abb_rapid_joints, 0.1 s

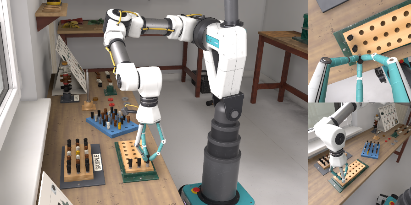R joints 106 -4 -111 90 -81 69 58, 401 190 62, 0 0 -100, -83 -56 0, 7, tips 0 -8 199, 9 5 199, -10 6 199. Torso joints 246. Base. Camera 690 1234 700, -26 -89 -37, -96 27 2
MoveAbsJ [106.4,-4.4,-110.7,90.3,-81.3,68.8,57.6], vmax, fine, tool0;
g_MoveTo 7.5;
Set_thumb [0.0,-8.4,198.6];
Set_index [9.4,5.2,198.6];
Set_middle [-9.7,5.7,198.6];
Set_torso [246.0];
Set_base [0.0,0.0,0.0];

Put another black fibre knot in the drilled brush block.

MoveAbsJ [105.7,-4.6,-111.3,90.0,-81.9,68.2,57.6], vmax, fine, tool0;
g_MoveTo 0.0;
Set_thumb [0.0,3.1,194.4];
Set_index [-6.4,-2.8,191.7];
Set_middle [7.0,-3.4,190.9];
